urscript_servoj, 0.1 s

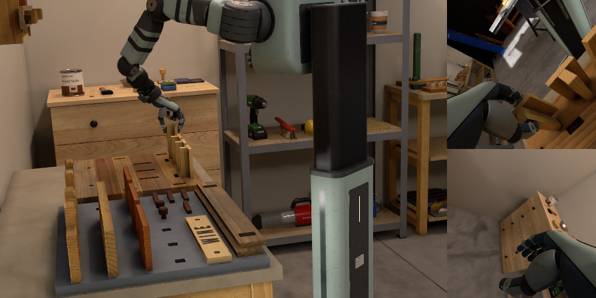R joints 149 77 34 118 53 7 -64, 468 -351 274, 1 0 -100, 98 18 1, 50, tips 13 8 105, 18 71 106, 3 71 105, -10 72 102. L joints 105 0 -9 75 -55 -40 -96, 463 121 115, 2 -2 -100, 56 83 0, 27, tips 12 -20 104, 20 -59 105, 5 -60 105, -8 -36 47. Torso joints 831. Base. Camera -1093 1570 540, 66 -72 -23, -74 -67 -5
servoj([2.5959, 1.3493, 0.5854, 2.0636, 0.9173, 0.1135, -1.1101]) # right
rq_move(96) # right
set_thumb([0.013, 0.008, 0.105]) # right
set_index([0.018, 0.071, 0.106]) # right
set_middle([0.003, 0.071, 0.105]) # right
set_ring([-0.010, 0.072, 0.102]) # right
servoj([1.8367, -0.0026, -0.1643, 1.3146, -0.9521, -0.7055, -1.6707]) # left
rq_move(169) # left
set_thumb([0.012, -0.020, 0.104]) # left
set_index([0.020, -0.059, 0.105]) # left
set_middle([0.005, -0.060, 0.105]) # left
set_ring([-0.008, -0.036, 0.047]) # left
set_torso([0.831])
set_base([0.000, 0.000, 0.0000])

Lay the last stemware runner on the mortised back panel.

set_middle([0.003, 0.070, 0.105]) # right
servoj([1.8060, -0.0004, -0.1629, 1.2923, -0.9456, -0.6980, -1.6777]) # left
rq_move(216) # left
set_thumb([0.013, -0.035, 0.100]) # left
set_index([0.019, -0.051, 0.103]) # left
set_middle([0.005, -0.053, 0.103]) # left
set_ring([-0.008, -0.035, 0.048]) # left
set_base([0.000, 0.000, -0.0001])
